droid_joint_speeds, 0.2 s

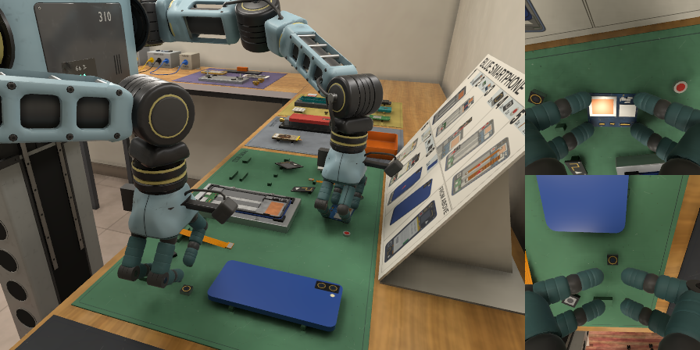R joints 95 64 -107 124 -95 78 -32, 387 -223 23, 0 1 -100, 4 -100 -1, 15, tips 19 -15 109, 19 16 109, -19 16 109, -19 -15 109. L joints 94 6 -117 55 -71 71 -53, 570 50 -5, 0 0 -100, -15 -99 0, 38, tips 19 27 111, 19 -27 112, -19 -27 111, -19 27 111. Torso joints 655. Base. Camera 619 -554 349, -28 86 -42, 95 32 2

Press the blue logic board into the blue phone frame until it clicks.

[0.00, 0.00, 0.00, 0.00, 0.00, 0.00, 0.00, 0.87, 0.000, 0.000, 0.000, 0.000, 0.000, 0.000, 0.000, 0.000, 0.000, 0.000, 0.000, 0.000, 0.00, 0.00, 0.00, 0.00, 0.00, 0.00, 0.00, 0.80, 0.000, -0.021, -0.009, 0.000, 0.025, -0.008, 0.000, 0.018, -0.003, 0.000, -0.018, -0.003, 0.000, 0.000, 0.000, 0.00]
